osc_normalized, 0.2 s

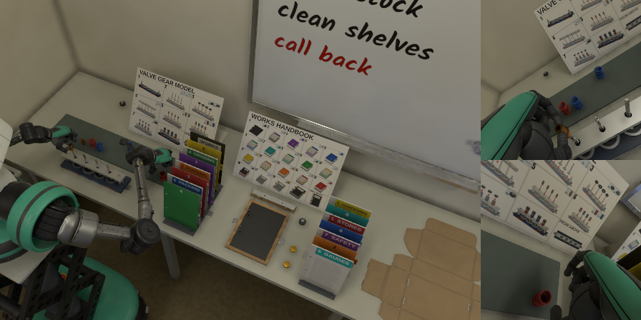R 539 -202 99, 1 1 -100, 97 -23 1, 31, tips 16 15 108, 16 79 108, 7 43 74, -10 40 66, -21 39 59. L 430 159 130, 5 -13 -99, -100 -3 -5, 3, tips 18 -33 107, 18 -56 109, 6 -45 63, -10 -42 56, -22 -41 51. Base. Camera -273 -937 1576, 54 25 -80, 46 -89 3

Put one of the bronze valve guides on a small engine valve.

[0.000, 0.000, 0.000, 0.000, 0.000, 0.000, 0.35, 0.000, 0.000, 0.000, 0.000, 0.000, 0.000, 0.000, 0.000, 0.000, 0.000, 0.000, 0.000, 0.000, 0.000, 0.000, -0.003, 0.000, -0.057, 0.000, 0.000, 0.000, 1.00, 0.000, 0.000, 0.000, 0.000, 0.000, 0.000, 0.000, 0.000, 0.000, 0.000, 0.000, 0.000, 0.000, 0.000, 0.000, 0.000, 0.000, 0.000]
